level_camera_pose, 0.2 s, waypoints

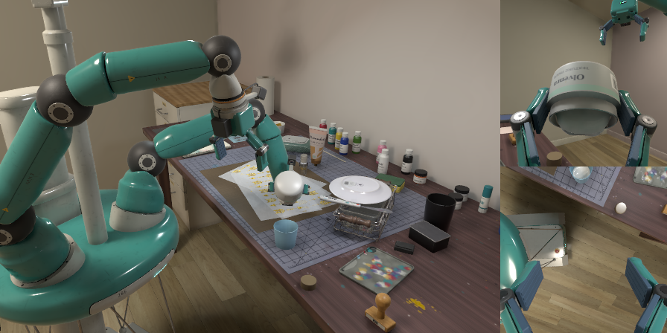R -21 332 764, 14 97 20, 82 0 -57, 95. L 99 484 940, -9 -50 -86, -99 -3 12, 74. Camera 1443, 0 41 91, 100 1 0
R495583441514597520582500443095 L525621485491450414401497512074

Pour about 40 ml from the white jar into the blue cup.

L526621485496450413402488512065
